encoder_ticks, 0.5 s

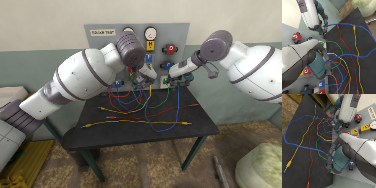R joints 98 54 -50 113 72 -77 -26, 751 -226 222, 33 -26 -91, 38 92 -13, 0, tips 24 43 133, 27 71 135, 9 56 78. L joints 103 26 -59 112 51 -91 2, 737 -23 221, 29 31 -91, -52 85 13, 0, tips 24 -43 133, 27 -71 135, 9 -56 78. Torso joints 315. Base. Head -3 38. Camera 255 -4 557, 79 -3 -62, -4 -100 0
3165,2666,1475,3337,2867,1175,1757,0,24,43,133,27,71,135,9,56,78,3221,2349,1381,3323,2625,1008,2075,0,24,-43,133,27,-71,135,9,-56,78,315,0,0,2048,2020,2481

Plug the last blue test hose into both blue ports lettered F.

3162,2641,1482,3261,2916,1203,1643,0,25,47,131,28,66,132,9,56,78,3229,2330,1395,3255,2659,1062,1991,0,25,-48,132,28,-66,133,9,-56,78,315,0,0,2048,2020,2481
